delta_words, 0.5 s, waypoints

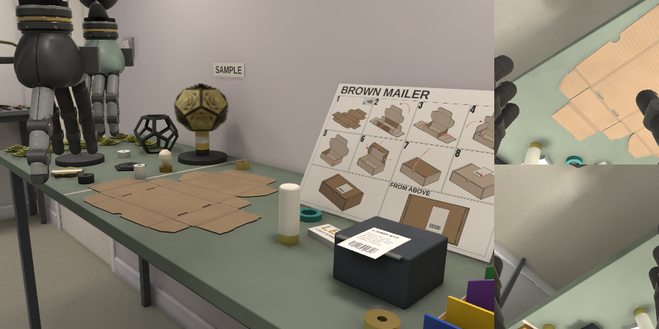R -235 116 543, 0 100 1, -11 -1 99, 126, tips 0 -75 145, 23 74 147, 0 74 147, -23 74 147. L -257 112 810, 0 100 0, -9 0 100, 104, tips 0 62 145, 23 -59 146, 0 -59 146, -23 -59 146. Base. Camera 322, 0 23 97, 100 0 0

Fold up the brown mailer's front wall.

R right 0 tipaway 0 L right 1 near 1 tipaway 0 open 1t500500500i500499500m500499500r500499500 B552503585
